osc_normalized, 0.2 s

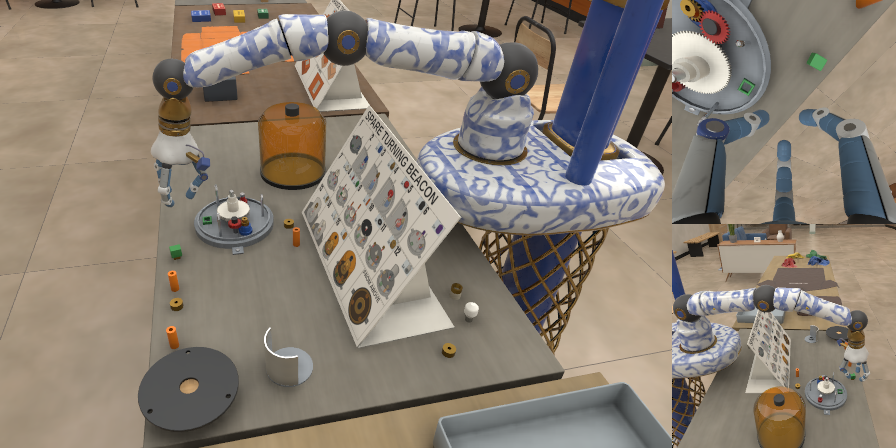R 740 -62 107, 13 0 -99, 98 12 13, 40, tips 0 -28 146, 25 14 147, -24 14 147. Base. Camera 635 894 722, -20 -77 -60, -97 23 4

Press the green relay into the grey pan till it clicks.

[0.035, 0.215, -0.049, 0.055, -0.032, -0.353, 0.43, 0.000, 0.000, 0.000, 0.000, 0.000, 0.000, 0.000, 0.000, 0.000, 0.000, 0.000, 0.000]
